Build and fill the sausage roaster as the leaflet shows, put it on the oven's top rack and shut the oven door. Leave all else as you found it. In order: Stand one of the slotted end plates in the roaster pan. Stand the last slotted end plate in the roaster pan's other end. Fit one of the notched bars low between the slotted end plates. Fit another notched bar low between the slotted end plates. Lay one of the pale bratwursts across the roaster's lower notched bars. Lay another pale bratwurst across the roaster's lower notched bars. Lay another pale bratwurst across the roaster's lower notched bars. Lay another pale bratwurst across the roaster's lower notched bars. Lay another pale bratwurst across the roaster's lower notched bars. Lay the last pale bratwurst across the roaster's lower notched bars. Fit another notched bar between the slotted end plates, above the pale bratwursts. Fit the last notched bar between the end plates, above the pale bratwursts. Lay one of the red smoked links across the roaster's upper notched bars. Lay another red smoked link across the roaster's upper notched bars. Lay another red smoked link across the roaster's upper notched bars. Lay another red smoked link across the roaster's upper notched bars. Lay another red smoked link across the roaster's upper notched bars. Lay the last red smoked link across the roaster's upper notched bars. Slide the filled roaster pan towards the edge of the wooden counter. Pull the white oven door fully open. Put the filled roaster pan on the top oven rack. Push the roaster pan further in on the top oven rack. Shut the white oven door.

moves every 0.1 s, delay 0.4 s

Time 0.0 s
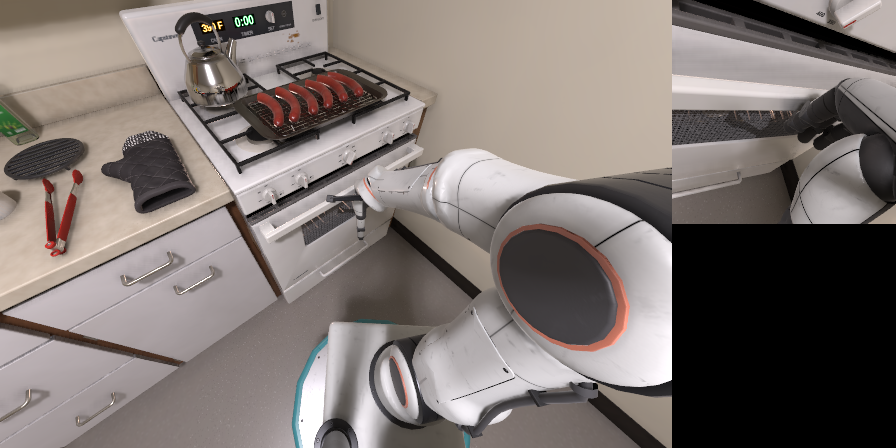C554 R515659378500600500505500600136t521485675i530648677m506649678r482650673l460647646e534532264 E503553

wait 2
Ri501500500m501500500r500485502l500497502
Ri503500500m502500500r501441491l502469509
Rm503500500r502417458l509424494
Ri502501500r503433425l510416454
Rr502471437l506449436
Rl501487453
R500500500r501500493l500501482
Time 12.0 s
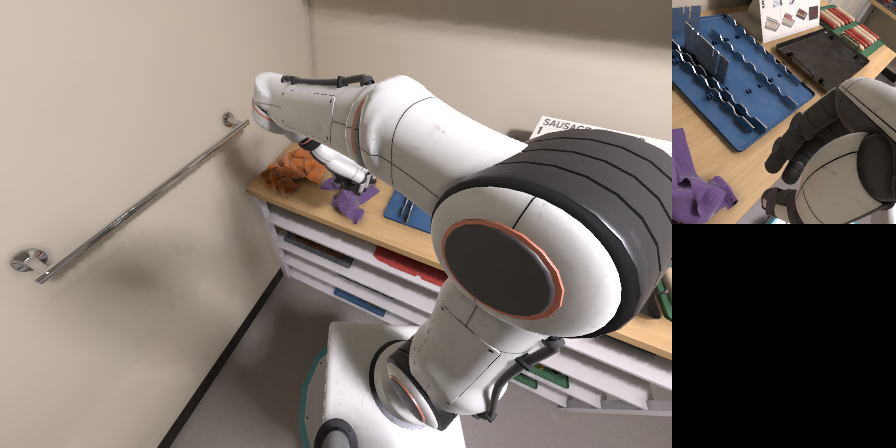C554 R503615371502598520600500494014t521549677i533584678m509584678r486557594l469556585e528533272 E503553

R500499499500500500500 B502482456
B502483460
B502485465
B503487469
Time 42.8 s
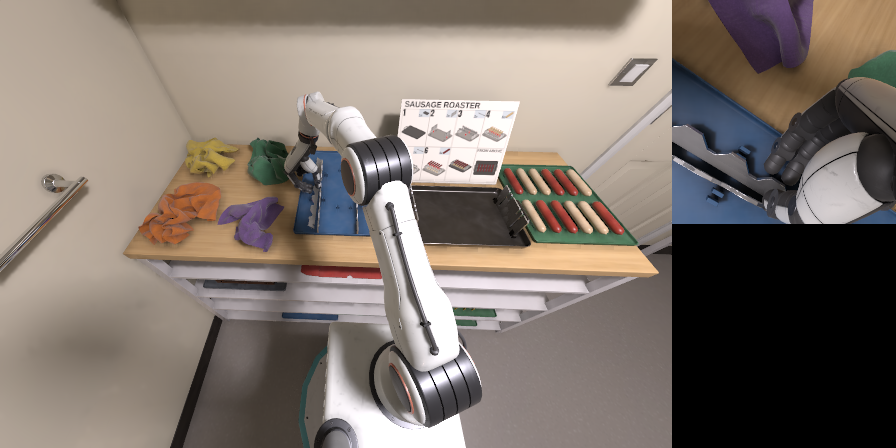C554 R472663417540592499408540504014t520548677i534583678m509584678r486557594l470555584e511568326 E503553

Rt503508499i500495500m500494499
R501501499t503507499i500495500
R501501500500501501500t503506498i499498499m500498498r500500499l500500499
Rt503512496i498496498m500495497r500500496l500501497
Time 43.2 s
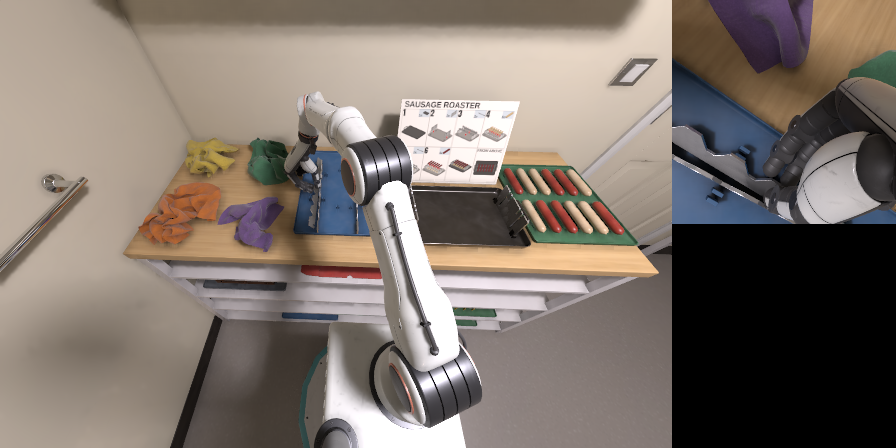C554 R472663417540592499408540504004t519553677i534578678m509577678r486557594l470555584e511568326 E503553

R502497500t503517494i498494497m500494496l501501496
R501485498t502514495i498494497m500495497r500500496l501501496
R503471495t501511496i499495498m499495498r500500496l501501496
R513464492501504501500t501509497m499495498r500500496
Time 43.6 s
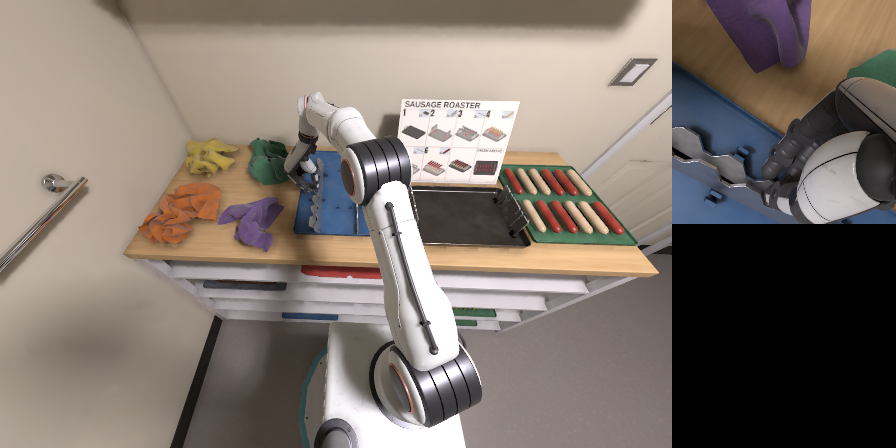C554 R472663418539592499408539504000t520555677i534577678m509576678r486557593l470556583e511568327 E503553

R525466490501508502500t501511497i499494498r500501496l500501497
R537475487502512503500t501512496m500493497r500501496l500501497
R545485484503515503500t501513496r500501496l500501497
R548490483503516503500r499501496l500501497
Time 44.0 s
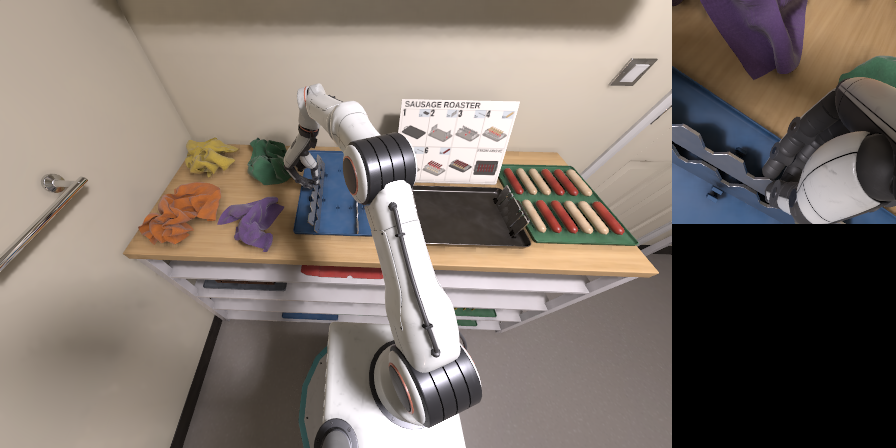C554 R474654416539592499408539507000t520557676i534577678m509576678r486557587l470557578e513563323 E503553

R548490484502516503500
R547489484502516502500r499502498l500501498
R547490483503515502500
R548490483503515502500
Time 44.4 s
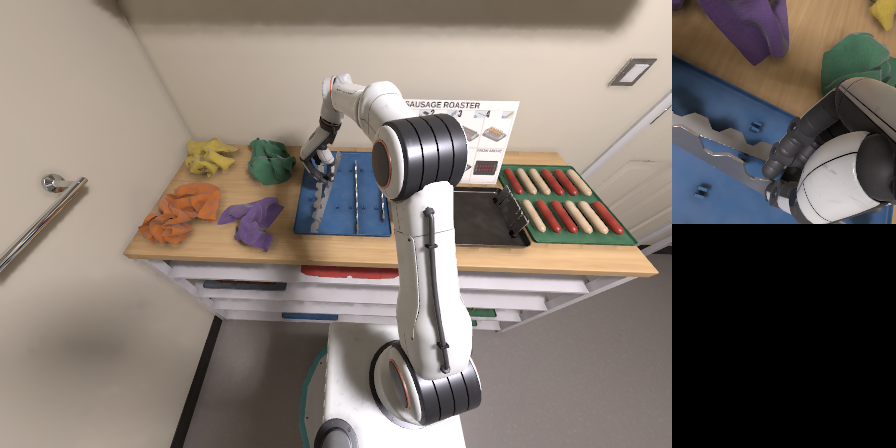C554 R492646410533594495410533528000t520557676i534577678m509576678r486558582l469558574e524549310 E503553

R549489483503516502500r500502499
R548489487503516503500
R549491491503516503500
R551494495503516502500
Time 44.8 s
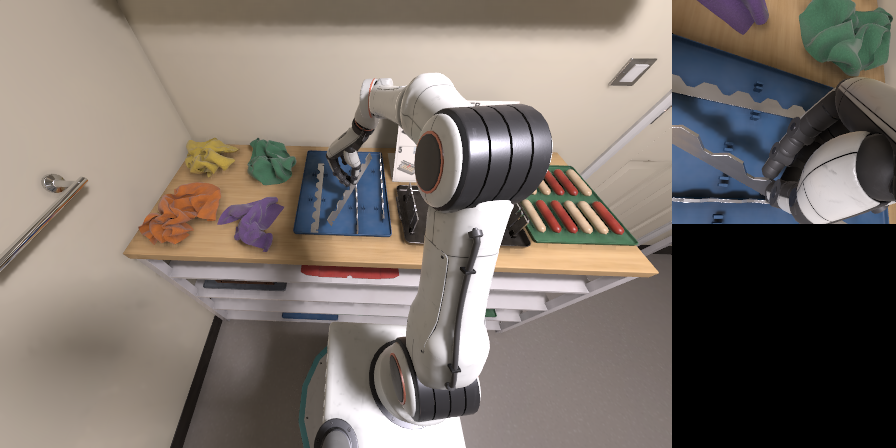C554 R513642402527596492418527551000t520557676i534577678m509576678r485560580l469559572e532540297 E503553

R550497498503516502500
R552498499503517502500
R552499498503516502500t500512496
R552499499503516502500
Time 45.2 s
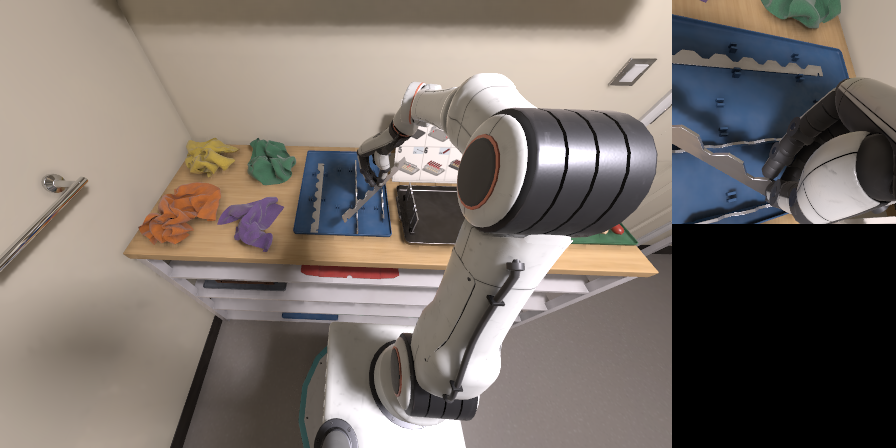C554 R534639398519598492432520571000t520557676i534577678m509576678r486561580l469559572e537536287 E503553

R551499499503517502500
R551499499504517502500
R550499499504516502500
R551499499503516502500
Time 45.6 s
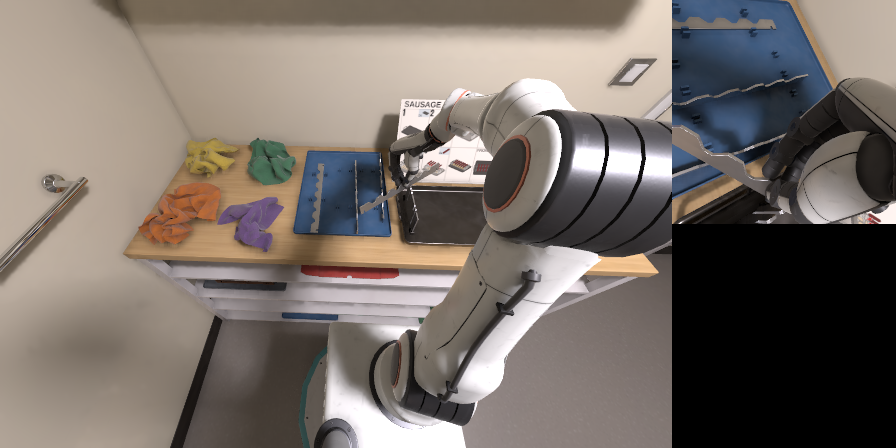C554 R557639398512599492452513587000t520557676i534577678m509576678r486561580l469559572e542535284 E503553

R552499499503517502500
R551500498504517502500
R549500498504516502500
R541499499503513501500t499512496
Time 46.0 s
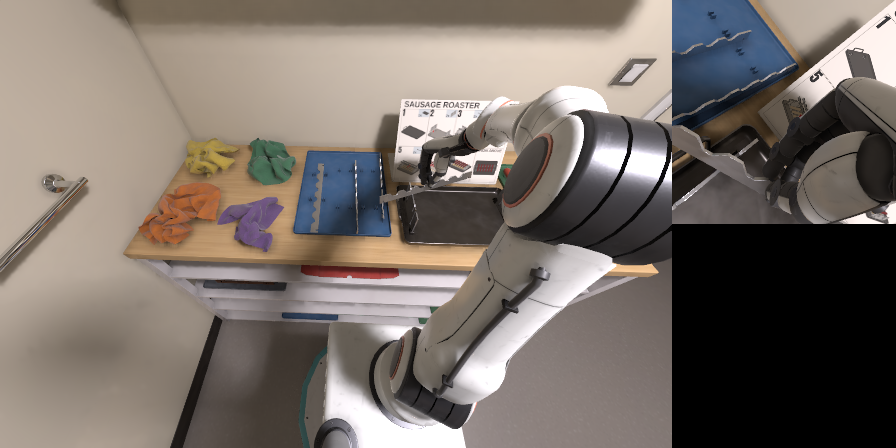C554 R579639398505600495475506597000t520557676i534577678m509576678r486561580l469559572e546536283 E503553

R532499499502511500500
R517499500
Rt503513496i498494498
R499500500501500499500
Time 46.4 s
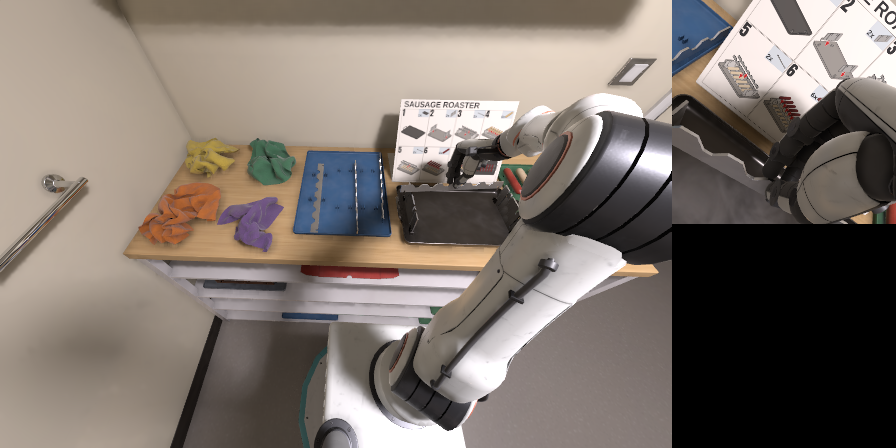C554 R600639397500600499499501600000t520557676i534577678m509576678r486561580l469559572e552537285 E503553

hold
R499499499m499494497
Ri499496498
hold
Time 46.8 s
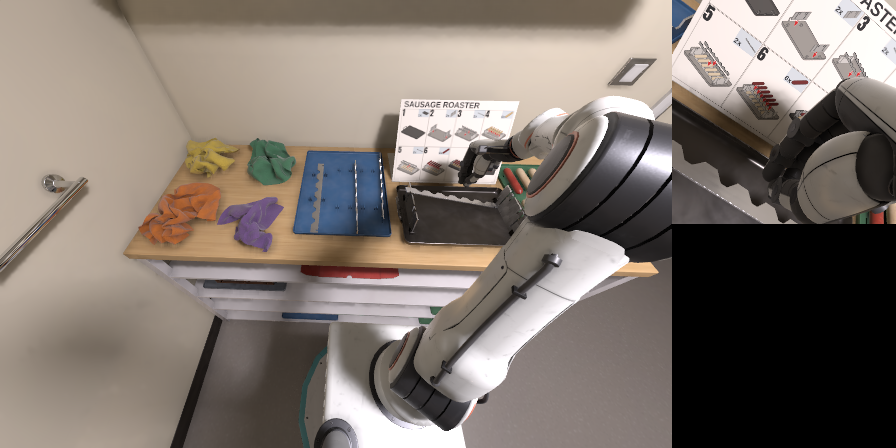C554 R605639398500600501504499600000t520561675i533574677m509574677r486561580l469559572e553538285 E503553

R499499499t502508497i500497499m500496498r500501498l500501499
R498499499t502500500i501501501m500499500r500501497l500501498
Rt502499500m500500501r500499501l501499501
Rr500498504l501498504
Rt501501500m500499499r500498505l501498505
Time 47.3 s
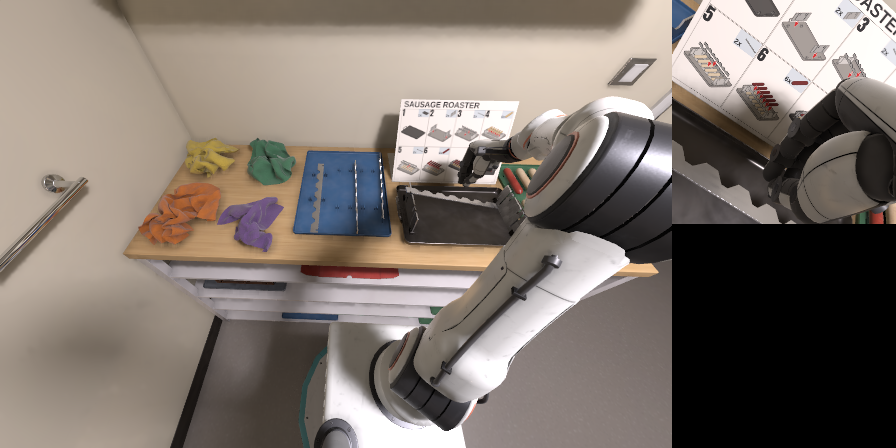C554 R604639398500600501504499600000t520561675i533574677m509574677r486562579l469560572e553537285 E503553

Rt501504499i499499499m500498498r500499505l501498505
R499499499t501509497i499496498m500495497r500499502l501499502
R497499498t500502500i500499500m500499500r499501497l500501497 B500498500
R496499498t501500500i500500501r500501498l500501498 B500496500
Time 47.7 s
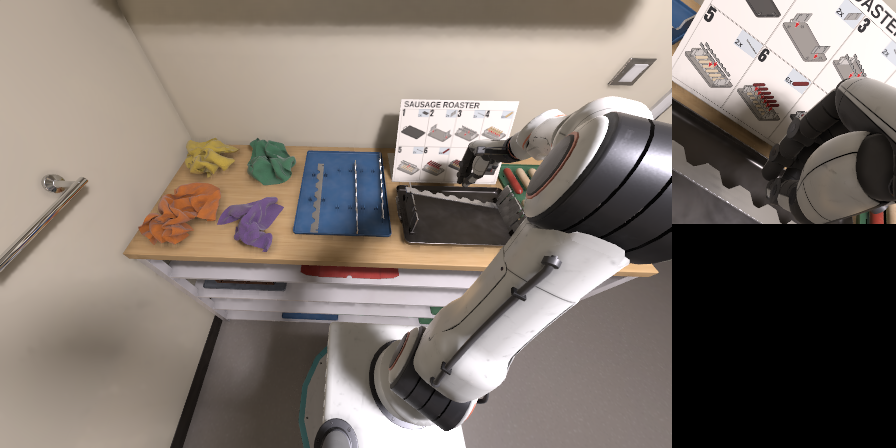C554 R604639398500600501504499600000t521559676i534575678m509575678r486560582l469558574e552537285 E503553

R495499499r500500501l501500501 B501494500
R493500499t500501500i500499500 B501493500
R491500499i500499499r500499502l501499502 B501491501
R490499498 B500489501
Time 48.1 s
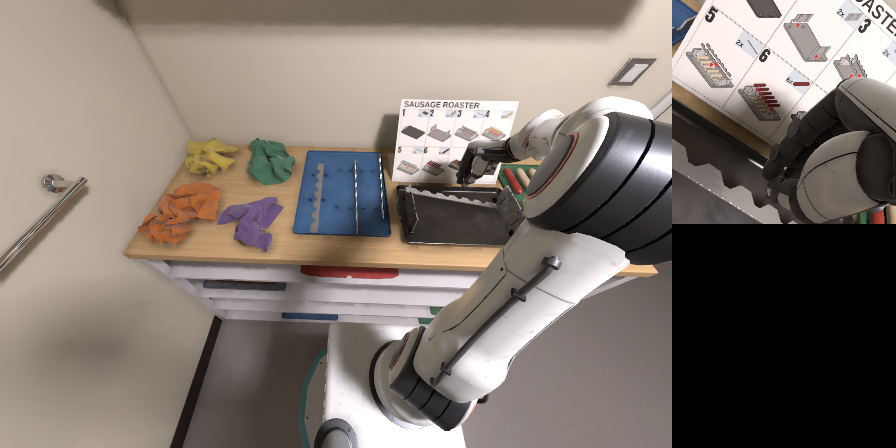C554 R603639397500600501504499600000t521560676i533575678m509575678r486560582l469558574e552537284 E503553

R489499499t500502499m500498499l500500501 B500488500
R488499498r500500501 B501487500
R486499499 B502486501
R486499499m500499500 B501485501
